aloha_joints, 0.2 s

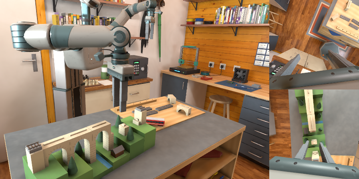R joints 99 72 -96 92 -86 92 -31, 556 -541 198, 0 0 -100, -78 63 0, 47. L joints -5 124 30 118 -50 93 -140, 388 401 435, 0 0 -100, 0 -100 0, 128. Torso joints 776. Base. Camera 835 -1153 470, -32 90 -29, 94 35 4
[-0.088, 2.158, 0.528, 2.062, -0.867, 1.618, -2.448, 1.00, 1.735, 1.250, -1.684, 1.603, -1.506, 1.613, -0.540, 0.37, 0.776, 0.000, 0.000, 0.000]

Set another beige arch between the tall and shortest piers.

[-0.087, 2.157, 0.528, 2.063, -0.866, 1.618, -2.448, 1.00, 1.715, 1.143, -1.669, 1.638, -1.500, 1.597, -0.224, 0.37, 0.776, 0.000, 0.000, 0.000]
